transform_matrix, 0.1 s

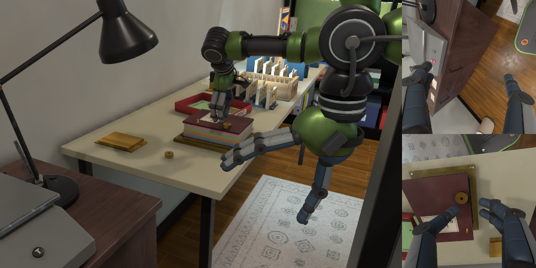R 308 -358 918, 0 -1 -100, 37 93 0, 35, tips 0 -26 145, 12 26 147, -12 26 147. L 232 219 1014, 59 -1 -81, -81 0 -59, 126, tips 0 75 145, 12 -74 147, -12 -74 147. Base. Camera 306 674 1286, 6 -92 -39, -100 -8 3
right matrix: -0.928 0.374 0.002 0.308 0.374 0.928 -0.005 -0.358 -0.004 -0.004 -1.000 0.918; gripper: 0.035; thumb: 0.000 -0.026 0.145; index: 0.012 0.026 0.147; middle: -0.012 0.026 0.147
left matrix: -0.005 -0.807 0.590 0.232 -1.000 -0.002 -0.011 0.219 0.010 -0.590 -0.807 1.014; gripper: 0.126; thumb: 0.000 0.075 0.145; index: 0.012 -0.074 0.147; middle: -0.012 -0.074 0.147
base: 0.000 0.000 0.000

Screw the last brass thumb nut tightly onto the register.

right matrix: -0.928 0.373 0.001 0.356 0.373 0.928 -0.003 -0.330 -0.002 -0.003 -1.000 0.912; gripper: 0.036
left matrix: -0.005 -0.808 0.589 0.232 -1.000 -0.002 -0.011 0.219 0.009 -0.589 -0.808 1.014
